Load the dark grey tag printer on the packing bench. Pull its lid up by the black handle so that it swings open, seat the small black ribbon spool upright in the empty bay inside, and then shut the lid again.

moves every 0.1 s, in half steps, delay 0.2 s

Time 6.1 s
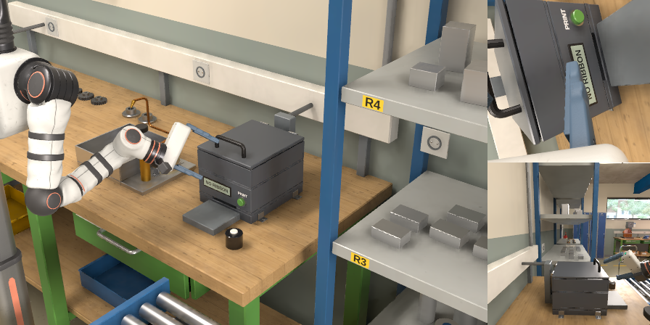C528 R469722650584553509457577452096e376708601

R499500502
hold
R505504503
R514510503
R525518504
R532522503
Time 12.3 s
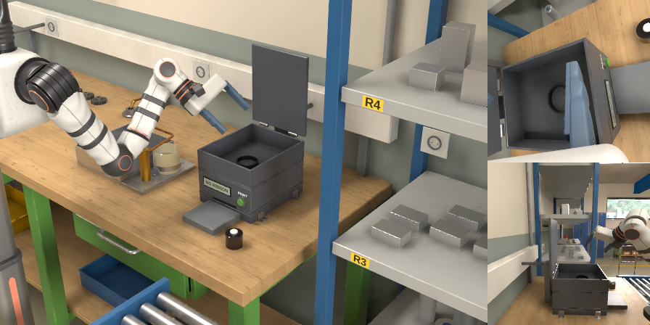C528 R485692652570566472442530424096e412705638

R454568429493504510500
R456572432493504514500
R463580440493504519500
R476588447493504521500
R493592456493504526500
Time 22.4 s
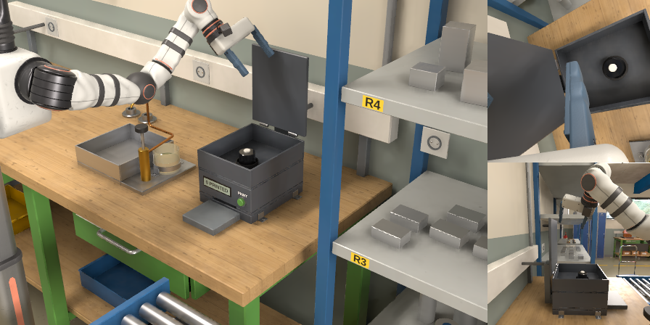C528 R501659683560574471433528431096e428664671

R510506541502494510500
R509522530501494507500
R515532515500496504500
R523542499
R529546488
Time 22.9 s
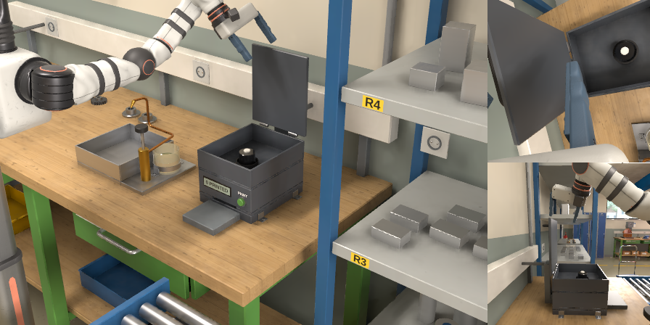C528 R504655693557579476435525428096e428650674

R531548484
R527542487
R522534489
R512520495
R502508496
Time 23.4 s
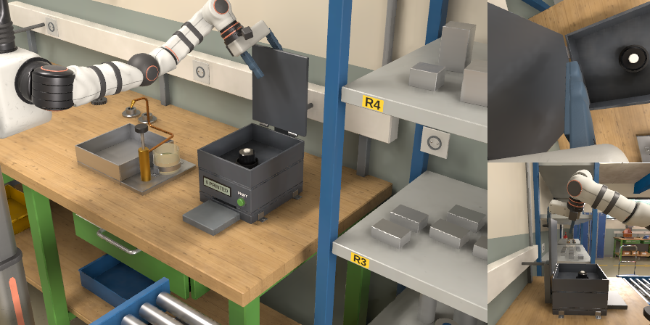C528 R512668691556579476435524428096e431653671

R496500498
hold
hold
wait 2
R495496497
R493496496
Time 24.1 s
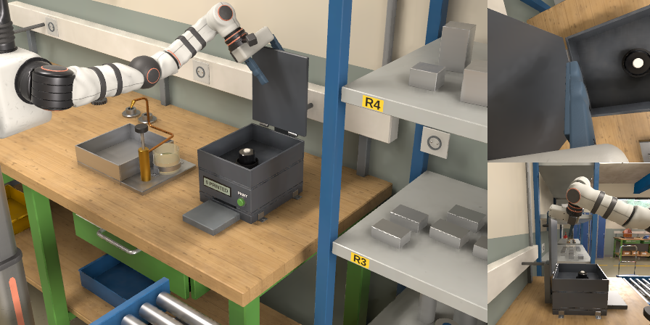C528 R514671690556579476435524428096e432654670

hold
hold
hold
R489500490506500497500
R478504477511500492500
R464512461514500487500
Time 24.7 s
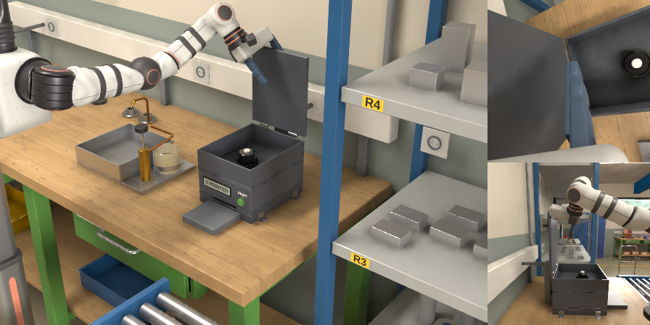C528 R514671689556579476435524428096e432655670

R451518450517500484500
R442532438520500483500
R438544432521502481500
R438556432521502481500
R441564436520502483500
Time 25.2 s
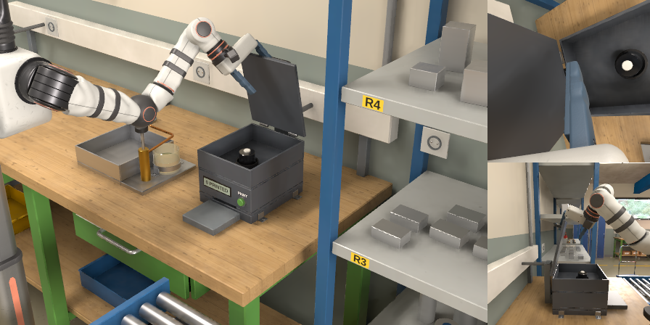C528 R504675679566574489440544432096e427682660

R445572440516502486500
R451580447516502486500
R456586455515502488500
R460592459513500489500
R466594466512500490500
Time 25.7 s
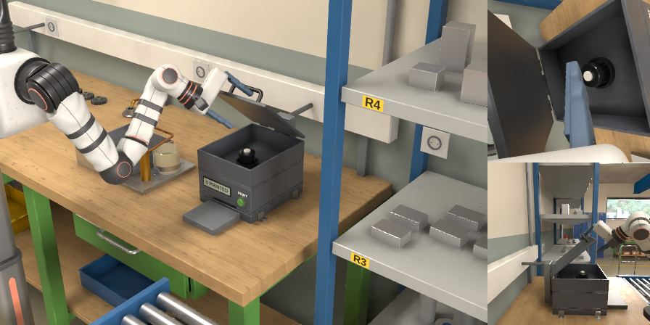C528 R489693662578562501449565443096e412707629

R471592474511500492500
R478582482507500495500
R486566488504500497500
R492550494501500498500
R493540496501500498500
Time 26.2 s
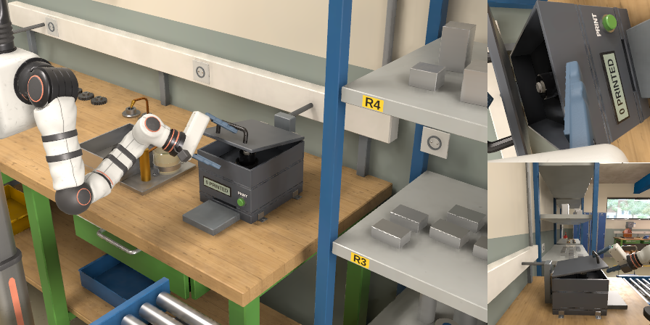C528 R481718653584554508456576451096e392708601

R496536500
R497534501
R498532499
R496536498
R496528498
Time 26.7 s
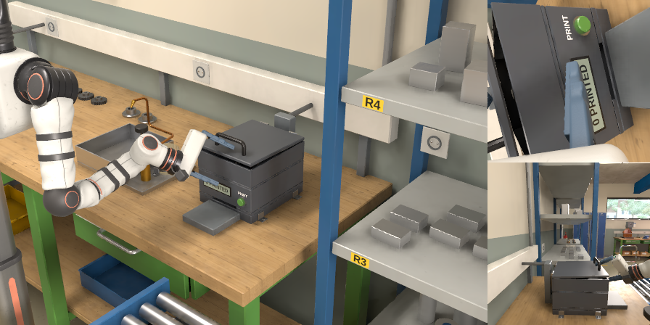C528 R479728651585551509458578453096e387708600

hold
hold
hold
R492504494
R487486491
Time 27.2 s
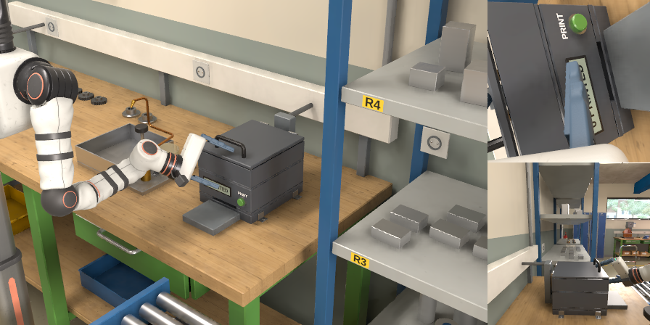C528 R480730652587549510460580455096e386708600

R467470490
R446456492
R437450488
R441452483
R457464482
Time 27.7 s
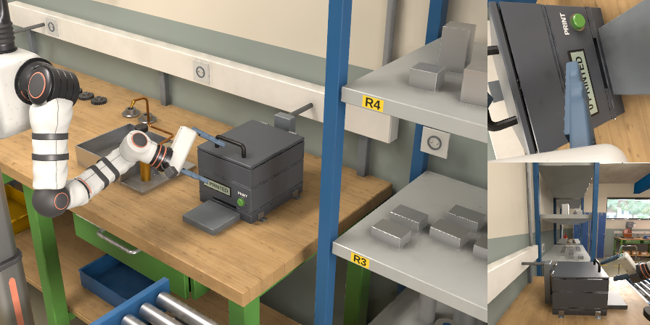C528 R471723649585552509457577453096e380707598

R474478489
R488490496
hold
hold
hold
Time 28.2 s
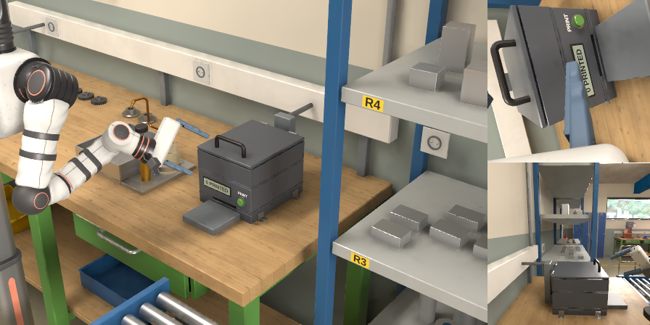C528 R463716646585553509457577452096e369706598

hold
R500500504
hold
R500502504
hold
hold
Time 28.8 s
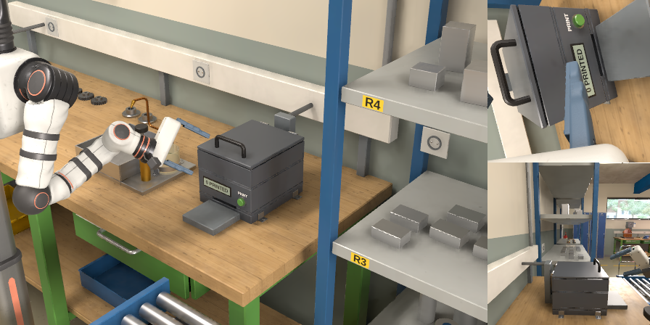C528 R463716646585553508457577452096e369706599

hold
hold
hold
hold
hold
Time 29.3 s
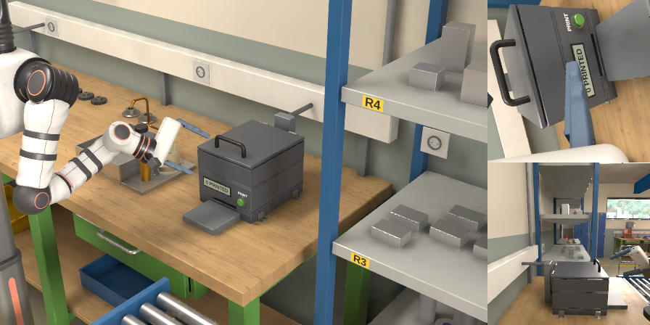C528 R463716646585553508457577452096e369706599

hold
hold
hold
hold
hold
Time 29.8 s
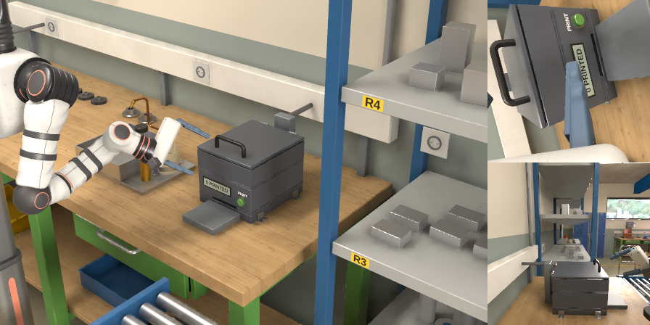C528 R463716646585553508457577452096e369706599

done
